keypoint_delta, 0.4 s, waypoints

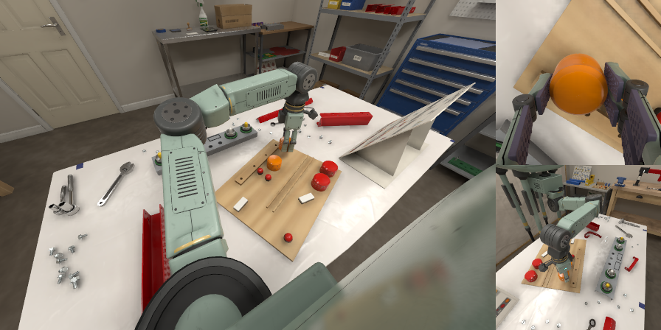R 154 431 514, 0 100 0, 0 0 -100, 55. Base. Head -29 48. Camera 505, 0 74 67, 100 0 0

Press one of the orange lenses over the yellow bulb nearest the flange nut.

R444465552488501489515501510 B500500500 E500500
